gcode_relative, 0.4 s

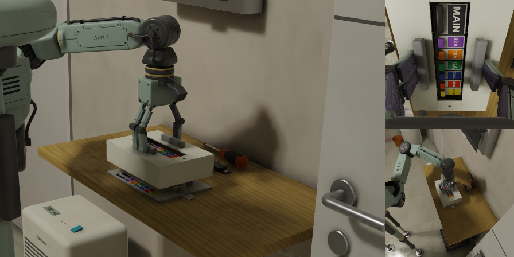R 576 -133 95, 0 0 -100, 93 -36 0, 89. Base. Camera -564 -897 543, 82 49 -29, 52 -85 3

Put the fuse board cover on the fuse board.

G91 G1 X0.5 Y0.5 Z-5.8 A0.0 B0.0 C0.0 S77.8
